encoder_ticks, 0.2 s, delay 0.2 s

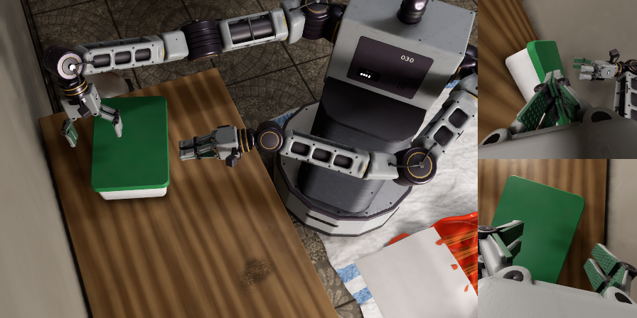R joints 87 50 -30 31 -118 111 -53, 652 -671 165, 22 34 -91, 52 -83 -18, 112. L joints 73 -12 -78 71 -154 27 -47, 581 -446 141, 46 -86 -21, 10 -18 98, 0. Torso joints 110. Camera 1203 -102 1362, -47 -14 -87, -38 92 5
3040,2620,1702,2403,702,3308,1444,112,2880,1908,1163,2860,300,2355,1508,0,110

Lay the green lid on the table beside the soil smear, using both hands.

3082,2610,1668,2367,702,3308,1434,112,2897,1906,1165,2858,321,2360,1503,0,71
